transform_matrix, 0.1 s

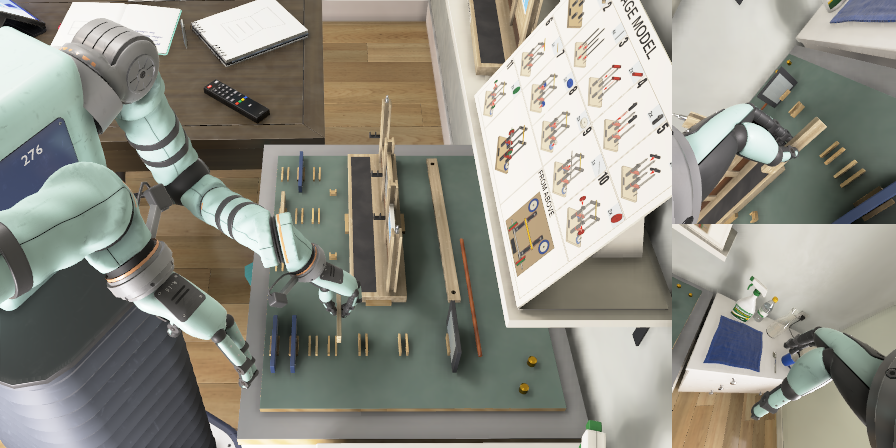R 430 -56 454, 0 0 -100, 100 0 0, 81, tips 13 -10 103, 18 89 104, 3 90 105. L 392 269 89, -1 1 -100, -85 -53 0, 3, tips 12 -31 105, 17 -46 106, 3 -47 106. Base. Camera 746 -316 1106, -34 56 -76, 85 53 0
right matrix: 0.000 1.000 0.002 0.430 1.000 0.000 0.001 -0.056 0.001 0.002 -1.000 0.454; gripper: 0.081; thumb: 0.013 -0.010 0.103; index: 0.018 0.089 0.104; middle: 0.003 0.090 0.105
left matrix: 0.533 -0.846 -0.008 0.392 -0.846 -0.533 0.006 0.269 -0.009 0.003 -1.000 0.089; gripper: 0.003; thumb: 0.012 -0.031 0.105; index: 0.017 -0.046 0.106; middle: 0.003 -0.047 0.106
base: 0.000 0.000 0.000

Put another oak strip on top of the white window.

right matrix: 0.000 1.000 0.002 0.431 1.000 0.000 0.000 -0.055 0.000 0.002 -1.000 0.453
left matrix: 0.533 -0.846 -0.018 0.389 -0.846 -0.533 0.020 0.302 -0.027 0.004 -1.000 0.126; gripper: 0.000; thumb: 0.014 -0.045 0.099; index: 0.017 -0.035 0.102; middle: 0.004 -0.041 0.104
